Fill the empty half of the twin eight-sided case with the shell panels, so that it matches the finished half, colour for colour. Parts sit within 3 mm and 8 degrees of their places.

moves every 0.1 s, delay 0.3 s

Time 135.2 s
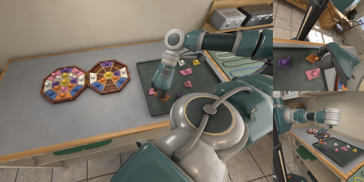C557 R526615321500600500457500410008t515536624i524560626m505557624r490543556l478541551e598544304 E454557

R483498504500520500500
R482498504500519500500
R482497504500519500500
R483498504499520500500
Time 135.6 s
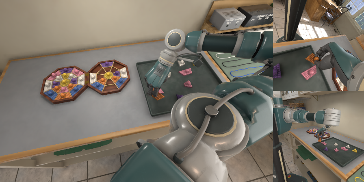C557 R519614323500600499434500425008t515536624i524560626m505557624r490543556l478541551e599544303 E454557

R483498504499520500500
R483498504499520499500
R482498504498519499500
R482499504498519499500
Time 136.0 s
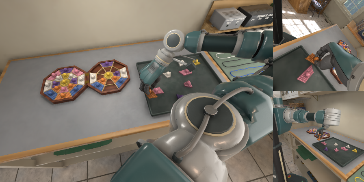C557 R512613325501600498416500446008t515536624i523560626m505557624r490543556l478541551e599544303 E454557

R482499504498520499500t501515495
R482499503498520498500
R483499504497520498500m501496499
R483499504497519498500
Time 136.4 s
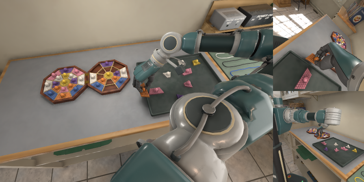C557 R505613327502600495404500471008t515536624i523560626m505557624r490543556l478541551e598543305 E454557

R483499504497519497500
R482500504497519497500
R482500504497520497500
R483500504497520496500
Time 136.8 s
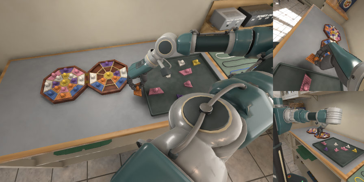C557 R499613329503599490400503499008t514536624i523560626m506557625r490543556l478541551e596543309 E454557

R483500504497519496500
R483500504497519496500
R482500504497520495500
R482501503498520495500
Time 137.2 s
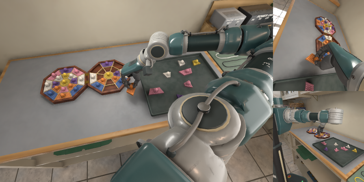C557 R492613331505599485404509525008t514536624i523560626m507557625r490543556l478541551e592544315 E454557

R482501504498519495500
R483501503498519495500
R483500504498519494500
R483501504498519494500e474509521
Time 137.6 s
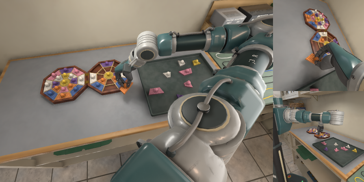C557 R485613332507598479415517550008t514536624i523560626m507557625r490543556l478541551e585548322 E454557

R483501504499519494500e472506520
R483501503499519494500
R483501503499519494500
R483501503500519494500
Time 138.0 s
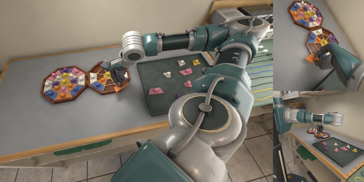C557 R478614334509596474433525570008t514536624i523560626m507557625r490543556l478541551e575553331 E454557

R483501503501519494500
R483501503501518494500
R485501503501516494500
R488501502501513495500
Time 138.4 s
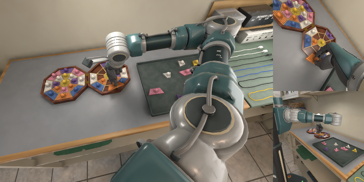C557 R472615336509595471456530585008t514536624i523560626m507557625r490543556l478541551e563556338 E454557

R491501500501510496500
R494500500500507498500
R496500499500504499500
hold
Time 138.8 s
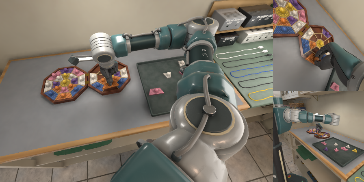C557 R466616338510595470478532592008t514536624i523560626m507557625r490543556l478541551e550559343 E454557

Rt501514495i498488495
hold
hold
R500499499
